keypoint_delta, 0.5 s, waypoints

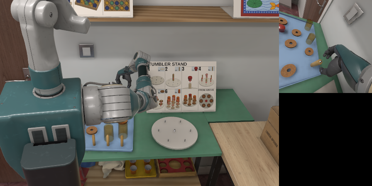R -59 800 1237, 1 100 -2, -81 2 59, 42, tips 15 18 124, 23 75 125, 6 75 125, -10 40 66, -21 39 59. Base. Camera 1867, 2 56 83, 100 -4 0

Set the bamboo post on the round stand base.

R491510506495500502506500501t500499500i500500500m501500499r500500500l500500499 B500500500
